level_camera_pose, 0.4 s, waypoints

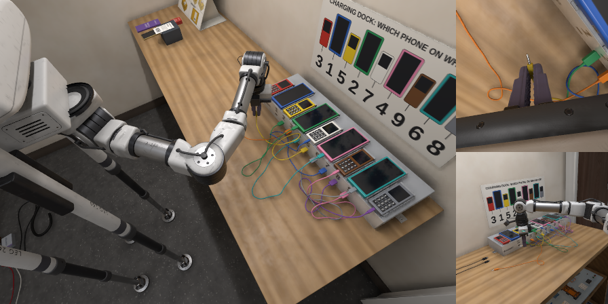R 25 665 630, 1 100 1, 99 -1 -13, 7. Base. Camera 737, -11 82 56, 99 13 0
R506666408501600501599499487007 B500500500

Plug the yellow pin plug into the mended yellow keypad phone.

R514660398501600500568499427000
